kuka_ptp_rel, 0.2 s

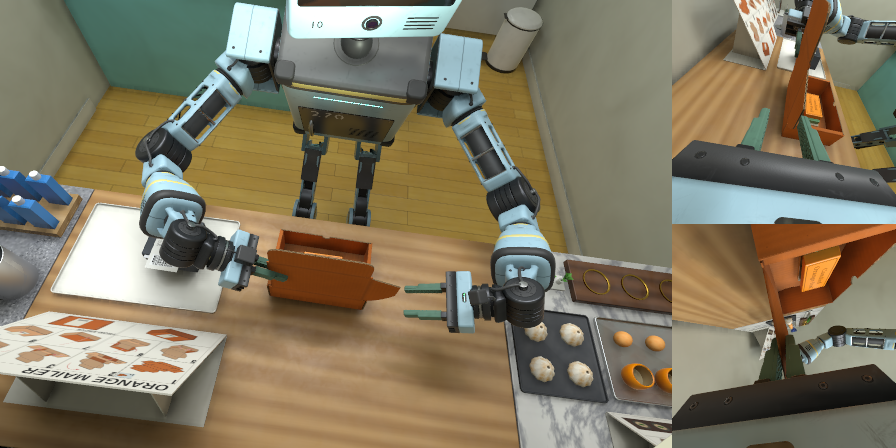R joints 94 35 -54 81 -63 70 -56, 588 -88 163, -2 88 -47, -100 -2 2, 7. L joints 94 37 -43 67 -61 84 -66, 618 187 187, -1 -90 -43, -100 1 1, 40. Torso joints 381. Base. Camera 874 2 898, -50 1 -86, -12 99 8

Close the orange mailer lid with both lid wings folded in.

R: PTP_REL {A1 -0.01, A2 0.16, A3 -0.01, A4 0.52, A5 -0.09, A6 -0.18, A7 0.31}
R: GRIP(0.1)
L: PTP_REL {A1 0.44, A2 -2.91, A3 0.05, A4 -3.37, A5 0.18, A6 -0.67, A7 -1.69}
